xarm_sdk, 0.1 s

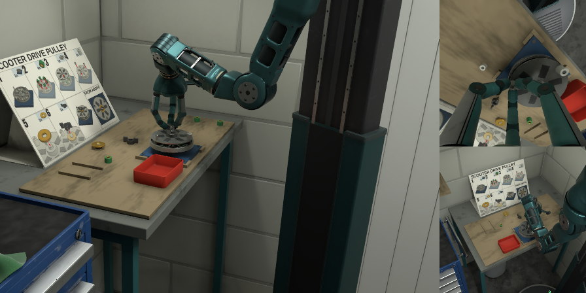R 153 -387 85, 0 0 -100, 77 63 0, 8, tips 0 -13 152, 11 6 152, -10 6 152. Base. Camera 1057 730 594, -66 -66 -37, -72 69 6
arm.set_servo_cartesian([152.7, -387.1, 84.5, -180.0, 0.2, 129.4])
arm.set_gripper_position(48)
arm.move_thumb(0.0, -12.6, 151.8)
arm.move_index(11.0, 6.4, 151.7)
arm.move_middle(-10.4, 6.0, 151.9)
base.move(0.0, 0.0, 0.0)

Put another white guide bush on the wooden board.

arm.set_servo_cartesian([152.9, -386.5, 91.1, -180.0, 0.2, 129.4])
arm.set_gripper_position(0)
arm.move_thumb(0.0, -2.8, 146.9)
arm.move_index(-1.4, -0.3, 144.5)
arm.move_middle(1.5, -1.4, 144.7)
